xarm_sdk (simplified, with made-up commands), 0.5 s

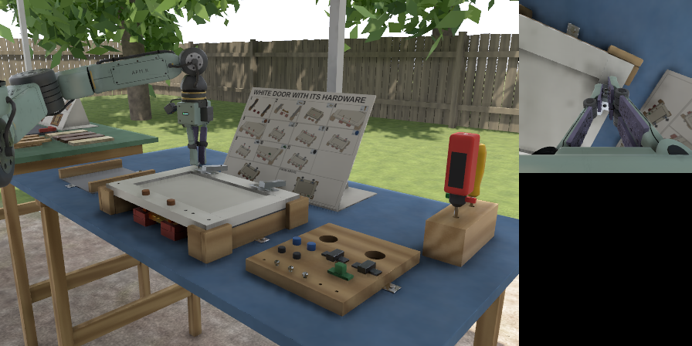R 761 143 100, 0 0 -100, 93 38 0, 8. Base. Camera 77 -779 360, 68 68 -26, 71 -71 0
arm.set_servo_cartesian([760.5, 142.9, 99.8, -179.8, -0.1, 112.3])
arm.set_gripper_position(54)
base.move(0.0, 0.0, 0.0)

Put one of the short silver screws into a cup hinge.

arm.set_servo_cartesian([761.0, 143.5, 91.6, -179.8, -0.1, 112.3])
arm.set_gripper_position(0)
